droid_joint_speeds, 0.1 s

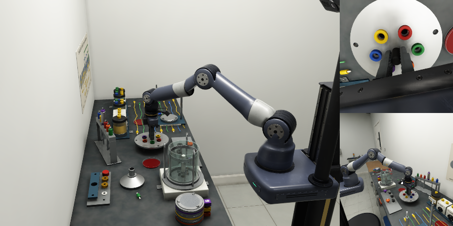R joints 40 69 42 0 68 -47, 549 -406 917, 1 0 -100, -13 99 0, 18. Torso joints 582. Base. Camera 674 1135 1713, -13 -91 -39, -99 14 0

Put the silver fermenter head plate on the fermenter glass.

[-0.10, -0.55, 0.47, 0.00, 0.09, 0.10, 1.00, 0.000, 0.000, 0.000, 0.00]
